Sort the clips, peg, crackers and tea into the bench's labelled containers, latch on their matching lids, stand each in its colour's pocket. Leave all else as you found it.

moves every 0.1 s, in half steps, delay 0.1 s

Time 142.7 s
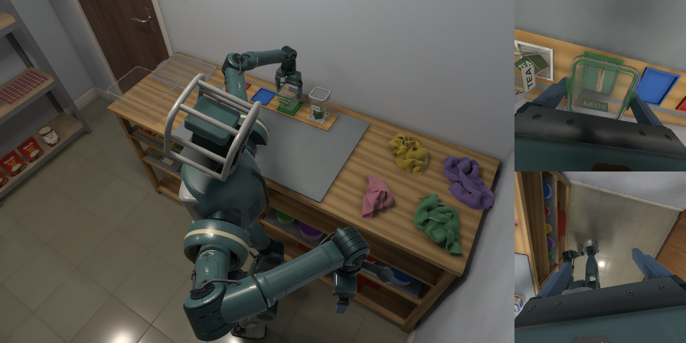C551 R533724333501600501486501401110e463672304 L514789596499600500416500554105e459710549

L504528504
L500522500500500500510
L500514500
hold
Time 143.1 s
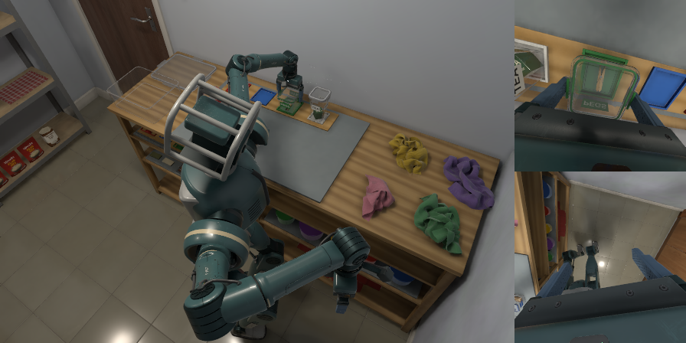C551 R533724333501600501486501401110e463672304 L515794597499600500416499554110e462712550

hold
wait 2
L500480500e490500499
L500460497501502499500e479494497
L497452489501508499500
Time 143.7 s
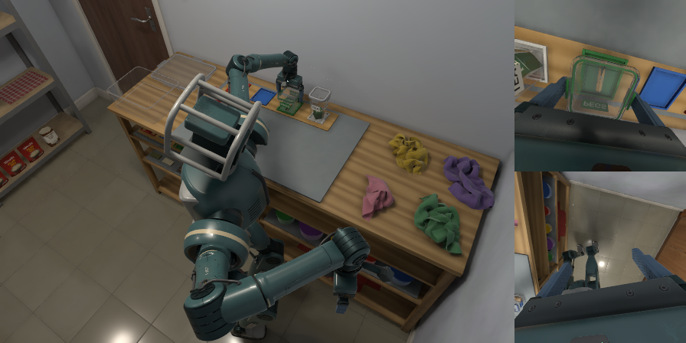C551 R533724333501600501486501401110e463672304 L515793597499600500416499554110e462713550

L496456478500518500500
L496466469499526501500
L496476461499532501500
L495482458500534500500
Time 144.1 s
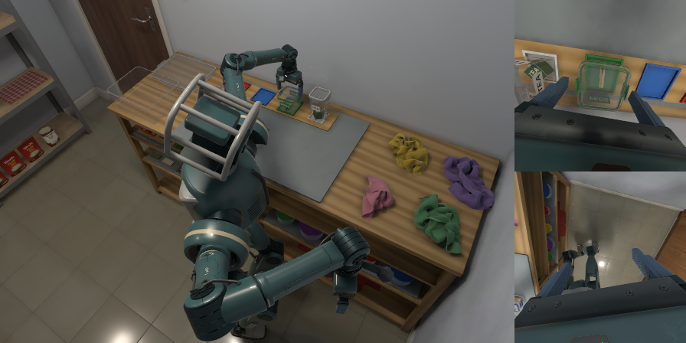C551 R533724333501600501486501401110e463672304 L514784593500600501423500564110e456709549

L493484458500536500500
L493486458500536500500
L495488458499534501500
L496492461499532501500
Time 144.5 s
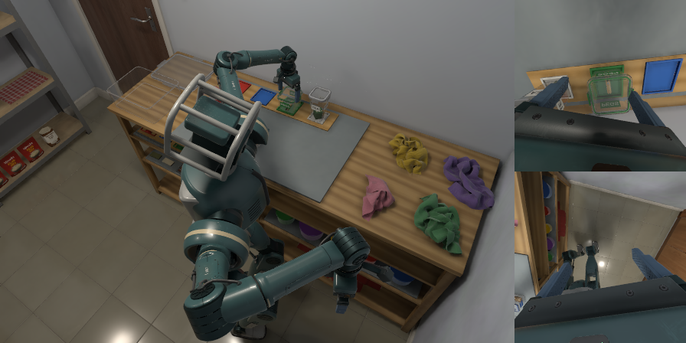C551 R533724333501600501486501401110e463672304 L513780584500600501442499581110e450705546

L497496465499530499500
L497500473499522499500
L498504482500514500500
L498504490500508500500
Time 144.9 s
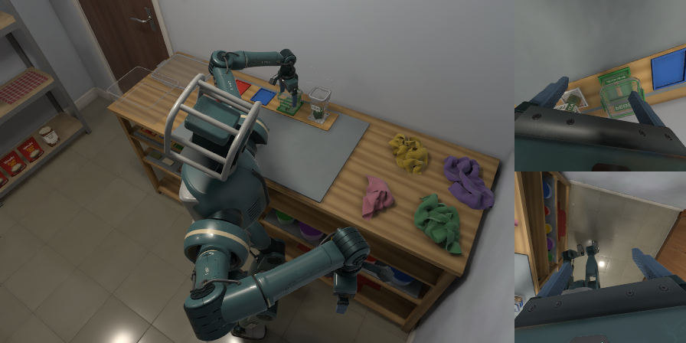C551 R533724333501600501486501401110e463672304 L512779577500600500460500592110e446703545

hold
hold
hold
B497502505
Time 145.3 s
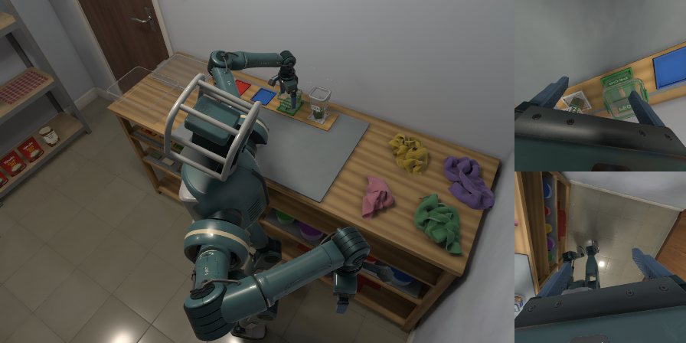C551 R533724333501600501486501401110e463672304 L511780576500600501464500593110e446703545

B488507520
B476513538
B468517551
B466518553
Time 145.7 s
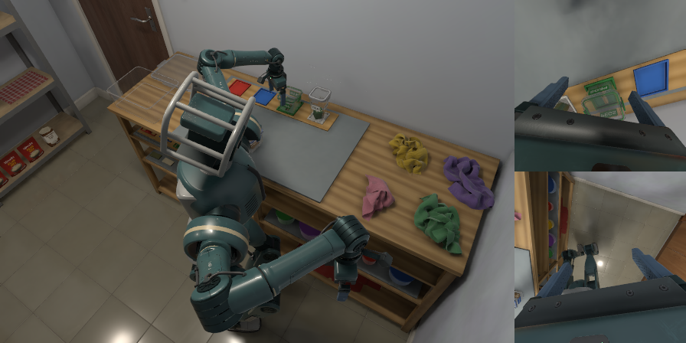C551 R533724344500600501493501400110e465672308 L494780584500600501457499590110e435703548

B472515545
B483510528
B492505514
B491507517
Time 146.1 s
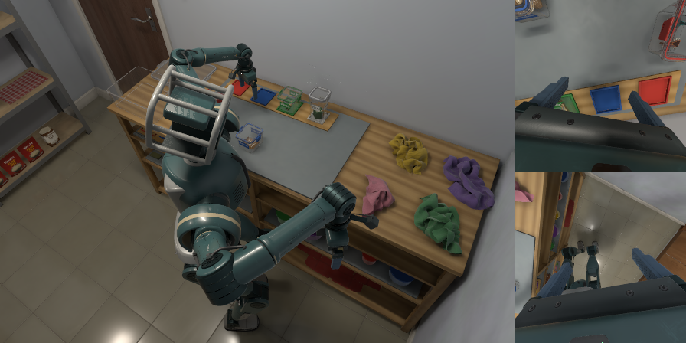C551 R531724361501600500505500400110e468672319 L465780596500600500447500585110e407703553

B483515533
B475522549
B471525554
L499502501 B474522548
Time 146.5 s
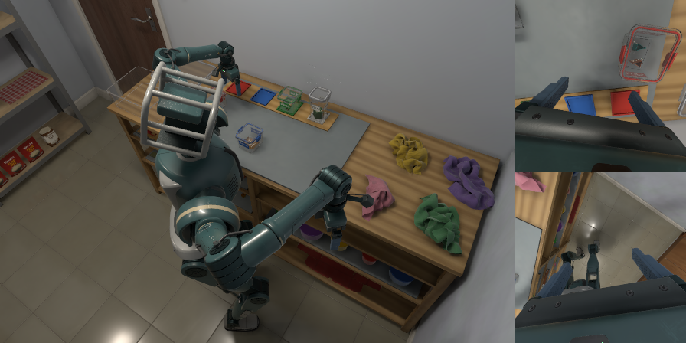C551 R530724378500600501515501401110e471672328 L439780605500600500438500579110e390703555

B482515533
hold
hold
hold
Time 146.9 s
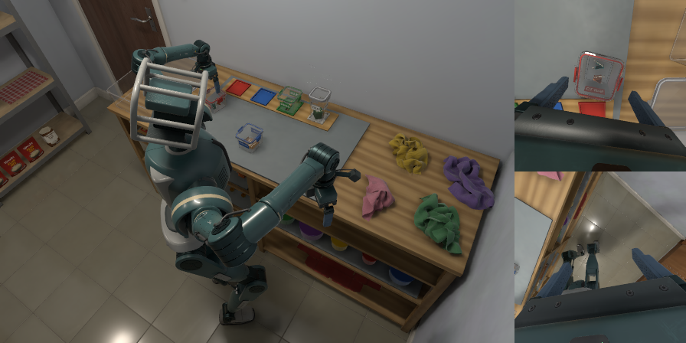C551 R526724391501600500523500403110e473672339 L418780610500600500432500573110e368703557

hold
hold
hold
hold
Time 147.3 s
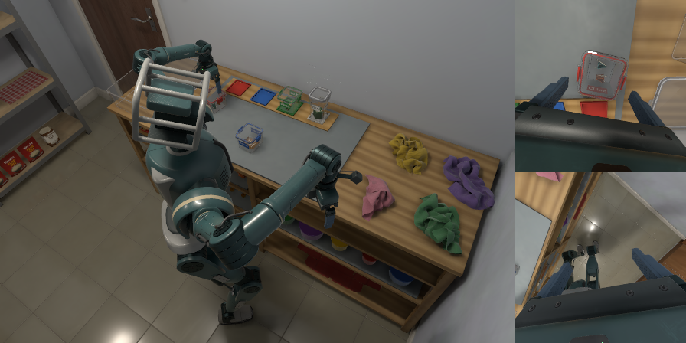C551 R527724391500600501523501403110e473672338 L419780609500600500432500574110e370703556

hold
hold
L499518501
L497538500
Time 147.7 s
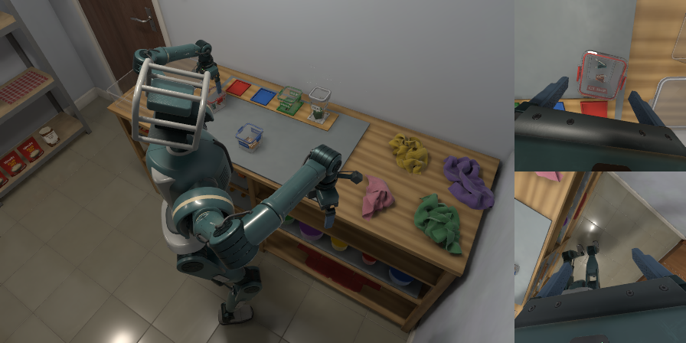C551 R527724391500600501523501403110e473672339 L419780609500600500432500574110e370703556

L497554500
L497558500
L499548501500498500500
L500534500
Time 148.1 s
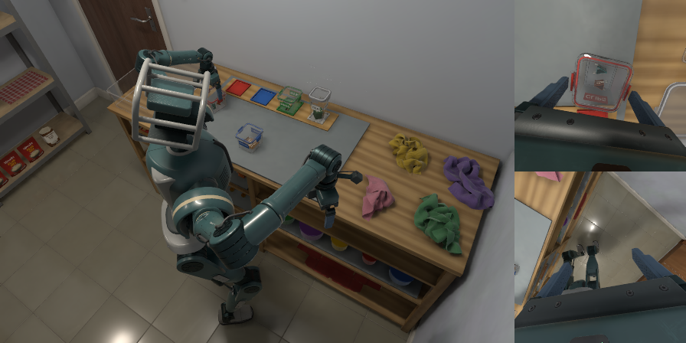C551 R527724391500600501523501403110e473672339 L419791609500600500432500574110e371705559

L500526500500500500500
L500522500
hold
L500504500
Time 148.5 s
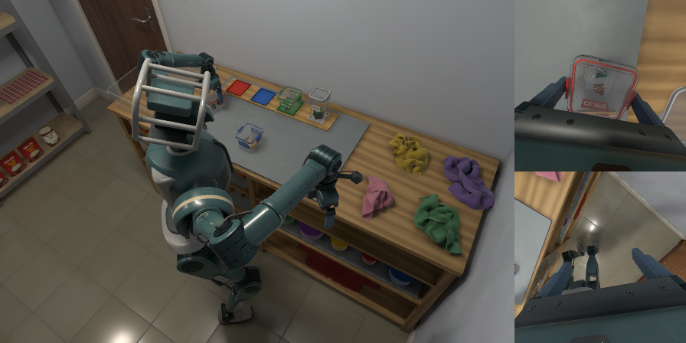C551 R527724391500600501523501403110e473672339 L419797609500600500432500573110e373706560

hold
L500500500500500500460
L500500500500500500460
L500500500500500500460
L500500500500500500490
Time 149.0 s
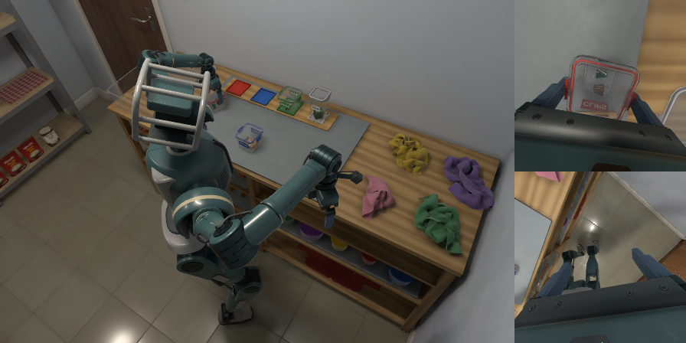C551 R527724391500600501523501403110e473672339 L419797609500600500432500573105e373707560

L500500500500500500490
L500500500500500500490
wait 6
L503500500
hold
hold
hold
L501478501
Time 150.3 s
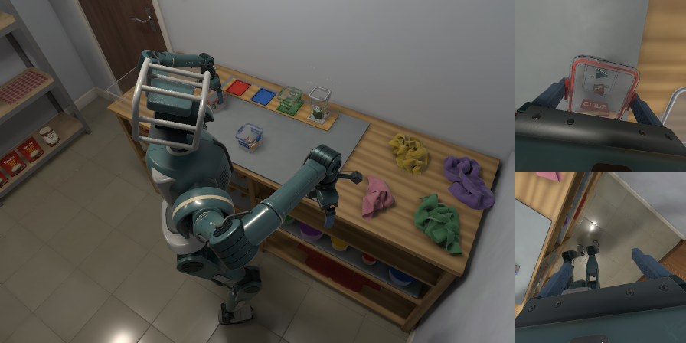C551 R527724391500600501523501403110e473672339 L419797609500600500432500573105e373707560

L509456508500498500500
L528448531500492500500e513510512
L551454557500486500500
L568464576500482500500
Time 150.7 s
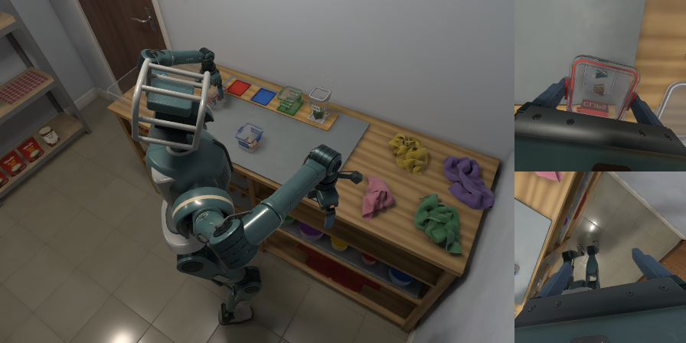C551 R527724390500600501523501403110e473672339 L422790612500600500430500572105e374707561

L574474582500480500500
L576484580500480500500
L570492575501480499500
L553506557503484500500
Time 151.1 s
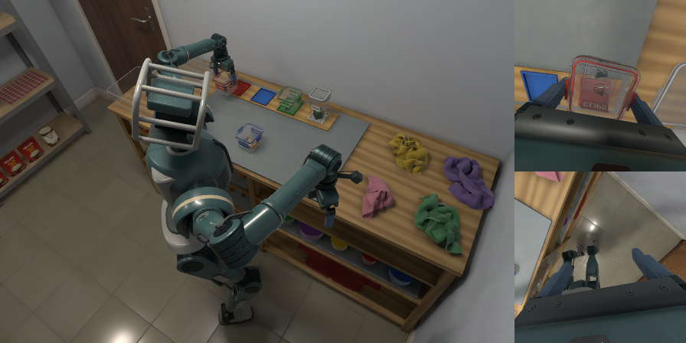C551 R527724391500600501523501403110e473672339 L437784628500600499421501561105e390716571

L534514540501490501500
L515510519
L505502507
hold
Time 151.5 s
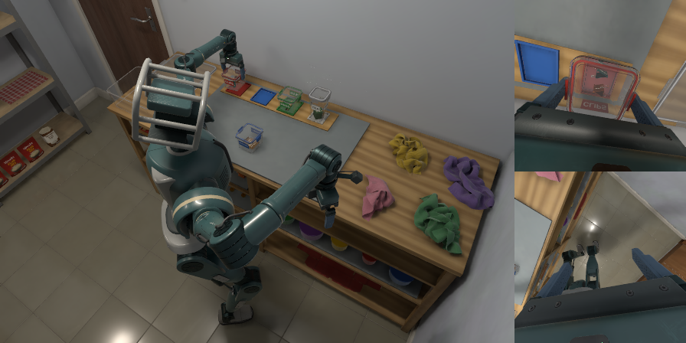C551 R527724391500600501523501403110e473672339 L445786637500600499416500555105e403725575

hold
hold
L508512512501500499500
L517524523
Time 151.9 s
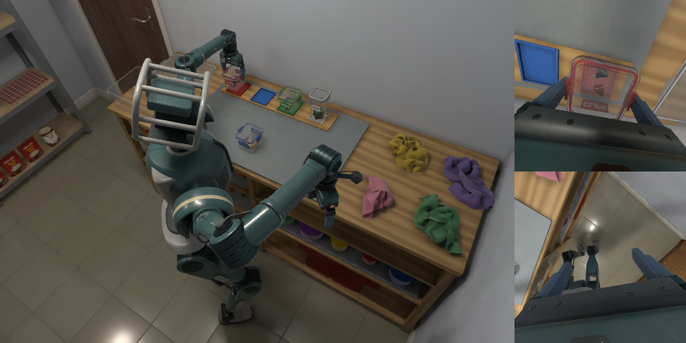C551 R527724391500600501523501403110e473672339 L445786637500600500416500555105e403725575

L515534522
L508536512
L502530504
L500524500500500500510
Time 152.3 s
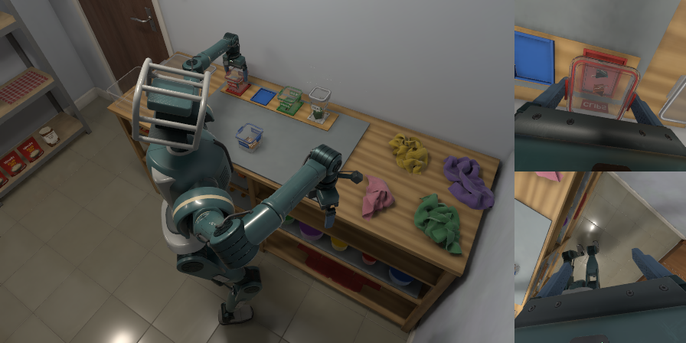C551 R527724391500600501523501403110e473672339 L448793641500600500416500555105e411730575

hold
L500504500
hold
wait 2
L500476500
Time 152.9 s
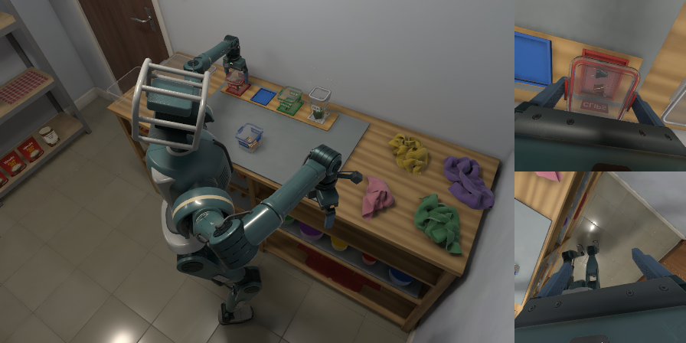C551 R527724391500600501523501403110e473672339 L448795641500600500416500555110e411731575

L501454496
L505440474
L511440450
L515450422500502500500
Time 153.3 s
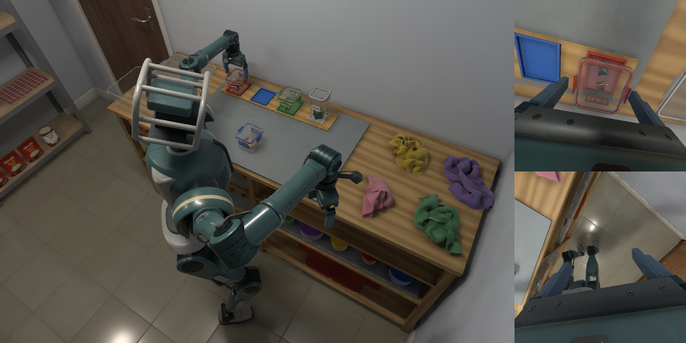C551 R527724391500600501523501403110e473672339 L449786637500600500416500555110e408728575

L518466400
L521478389e433462479
L519484387e445474480
L522488387499502499500e461474483
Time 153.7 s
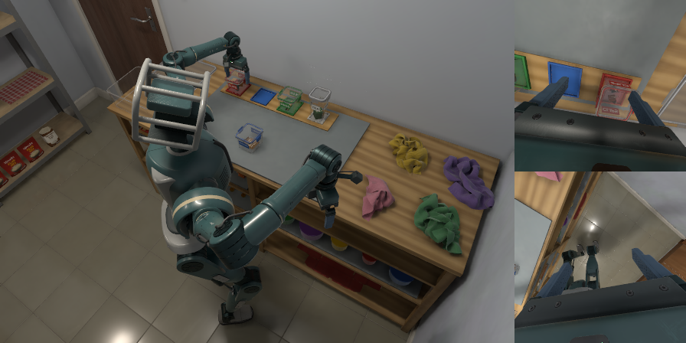C551 R527724390500600501523501403110e473672339 L452778617500600501417500555110e393718572

L522492387e468478484
L522492387
L521494389497502500500
L521496389
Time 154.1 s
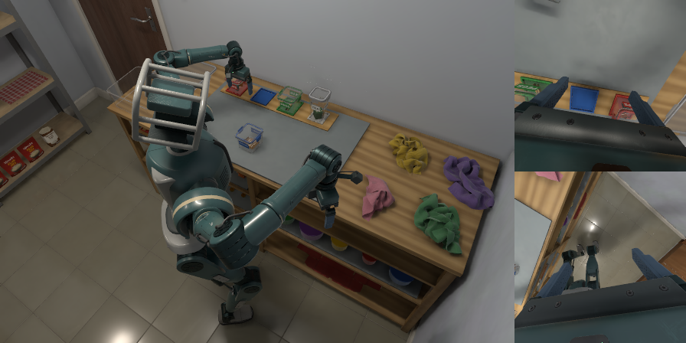C551 R527724391500600501523501403110e473672339 L456776593500600501417500556110e385714569

L524498389
L524500389500502500500
L524502389
L522504387
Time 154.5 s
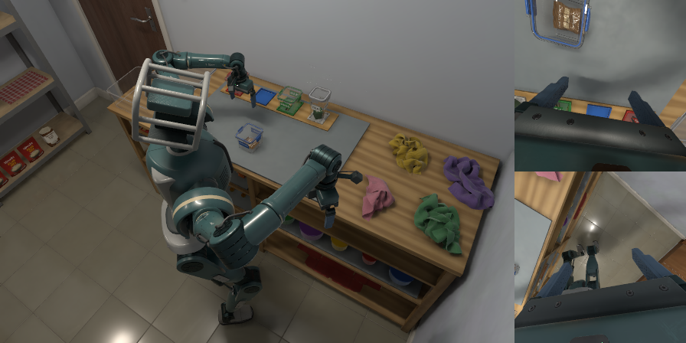C551 R527724391500600501523501403110e473672339 L460776570500600501418499558110e385713568

L521506389497502500500
L521510394
L520514404
L515516424
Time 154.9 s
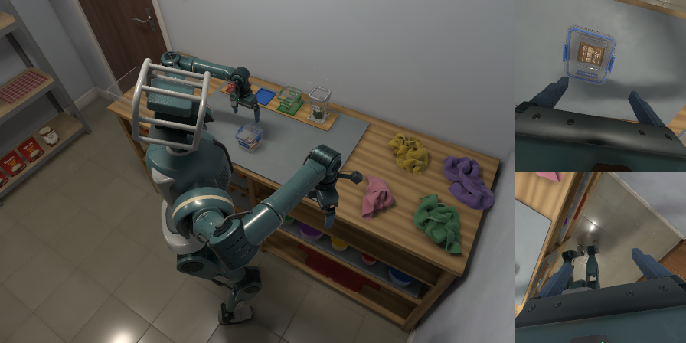C551 R527724391500600501523501403110e473672339 L464777547500600501419500558110e392717572

L509518451
L505512477
hold
L500500500500502500500
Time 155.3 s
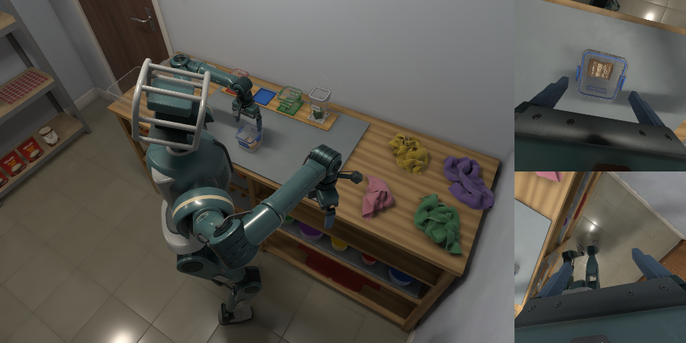C551 R527724391500600501523501403110e473672339 L466780538500600500419500558110e400723574

L500500500
L500504500
L499518499
L499536499
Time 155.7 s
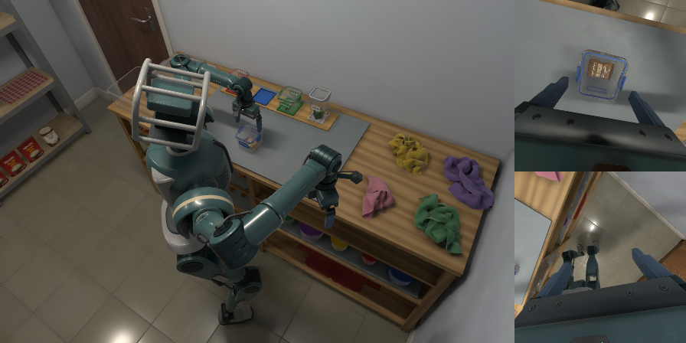C551 R527724391500600501523501403110e473672339 L466781538500600500419500559110e400723574

L499550499
L499554501
L499546501
L500534500
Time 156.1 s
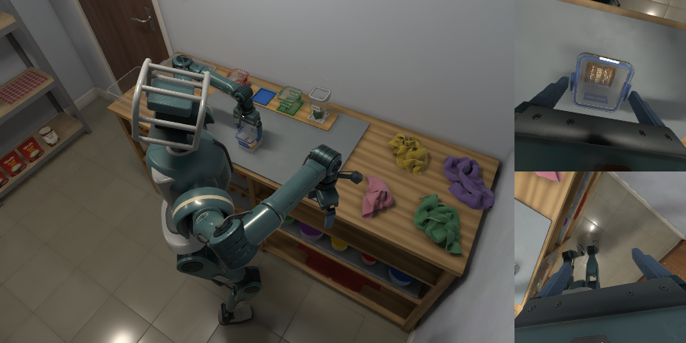C551 R527724391500600501523501403110e473672339 L465791538500600500419500559110e401724574

L500524500
L500520500
L500512500
hold
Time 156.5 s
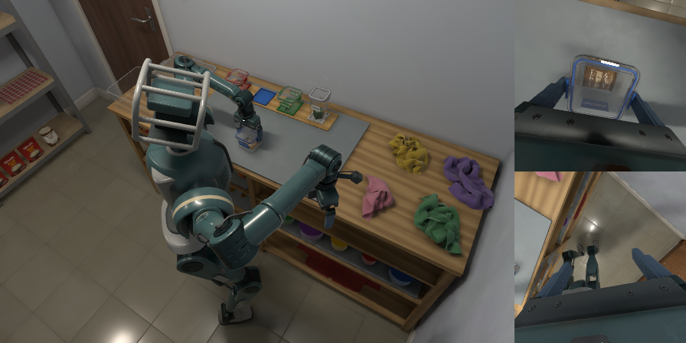C551 R527724391500600501523501403110e473672339 L465796538500600500419500559110e402725574

L500500500
L500500500499500499460
L500500500500500500460
L500500500500500500460
L501500499500500500490
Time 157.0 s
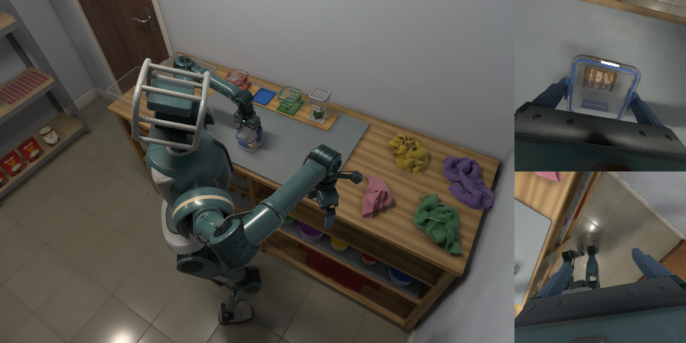C551 R527724391500600501523501403110e473672339 L465797538500600500419500559105e402725574

L500500500500500500490
L500500500500500500490
hold
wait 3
L501480501
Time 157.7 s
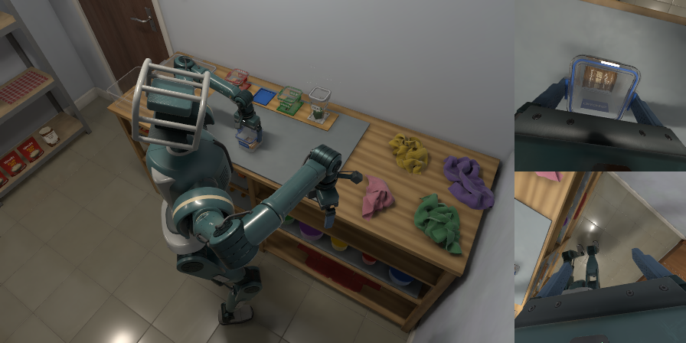C551 R527724391500600501523501403110e473672339 L465797538500600500419500559105e402725574

L500460508
L506454538
L511460567
L515468590500498500500
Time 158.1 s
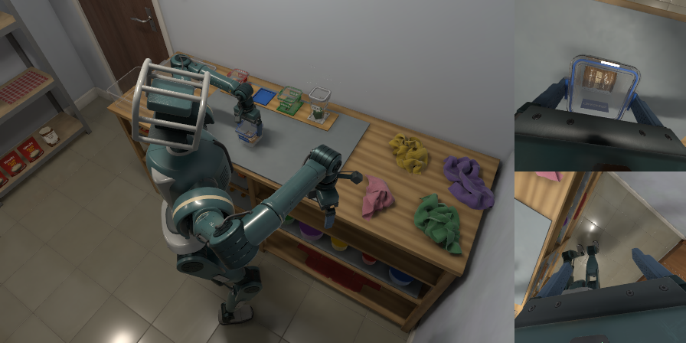C551 R527724390500600501523501403110e473672339 L466789543500600500419500559105e399722574

L516476601
L516482604500498500500
L517484605
L519488604501498499500
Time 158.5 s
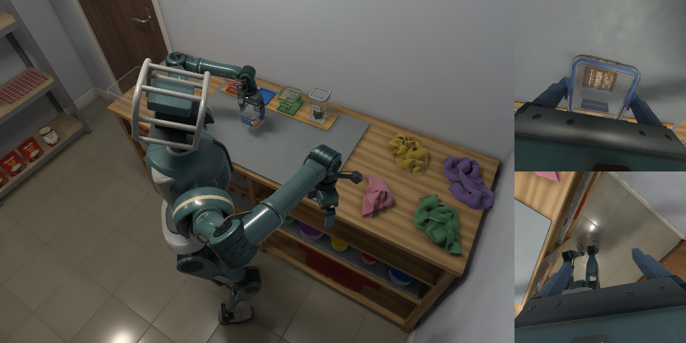C551 R527724391500600501523501403110e473672339 L470785564500600499418500558105e396719573

L519490604
L516492604501498501500
L517492605
L517496605501498499500
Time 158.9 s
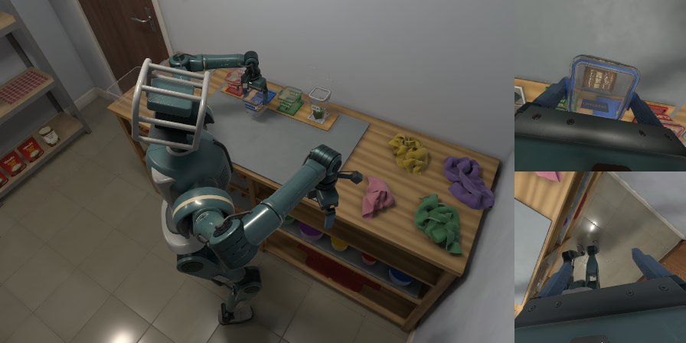C551 R527724391500600501523501403110e473672339 L474783586500600499418500557105e399722574

L519498604501496499500
L515504598e550530508
L515508590e554526506
L513514569e544518502
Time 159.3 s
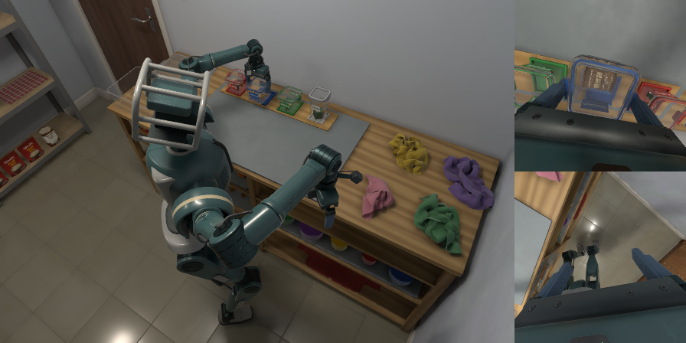C551 R527724391500600501523501403110e473672338 L478783607500600499417501555105e408728575

L509516544
L504510520
L500504506
hold
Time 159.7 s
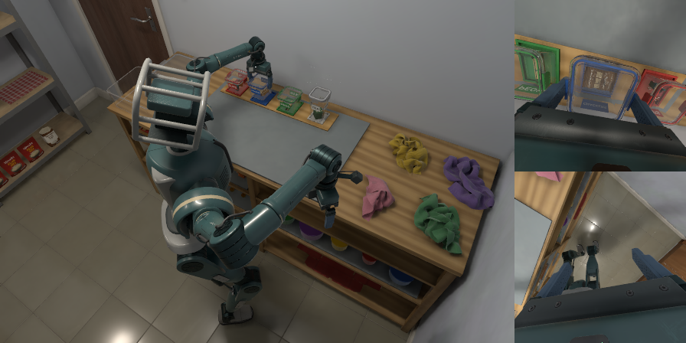C551 R527724391500600501523501403110e473672339 L479785615500600500417501556105e415731576

L500500500
hold
L501500501500498500500
L508510512
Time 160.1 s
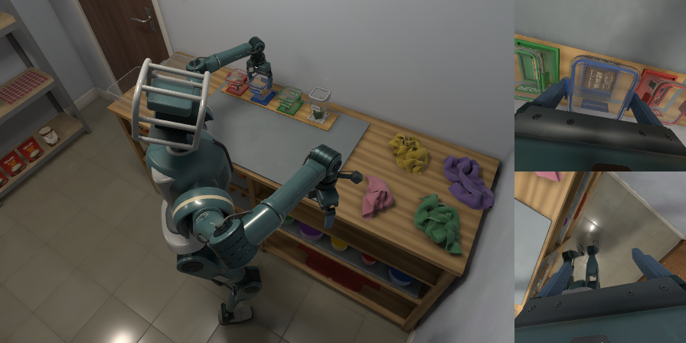C551 R527724391500600501523501403110e473672339 L479786615500600500417500555105e415731576

L512522522
L512532519501500501500
L506534511
L502530504
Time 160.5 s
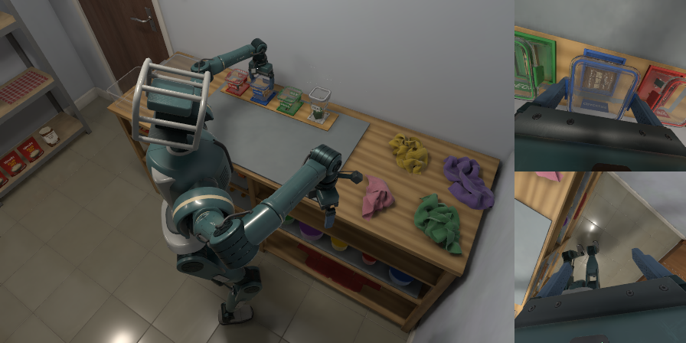C551 R527724391500600501523501403110e473672339 L481791619500600500416500555105e419733575

L500524500500500500510
hold
L500504500
hold
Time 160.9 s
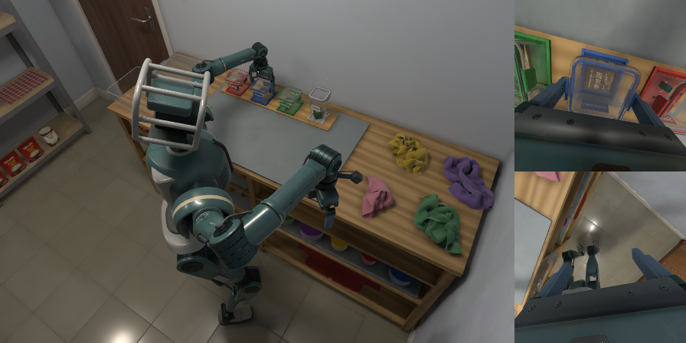C551 R527724391500600501523501403110e473672339 L481795619500600500416500555110e420735575

hold
hold
L500478500
L500456497500498500500
L491438486
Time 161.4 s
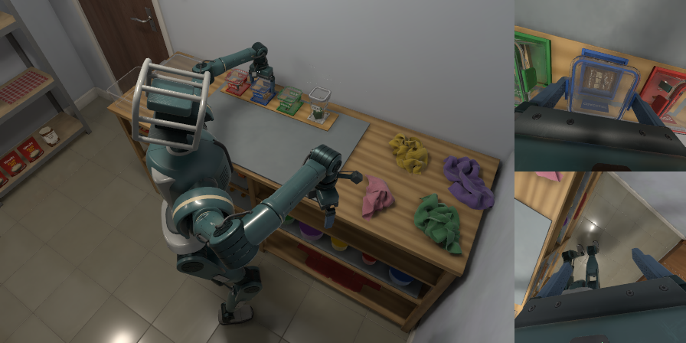C551 R527724391500600501523501403110e473672339 L481794619500600500416500555110e420735575

L482432470
L470430453
L462430441
L456430432
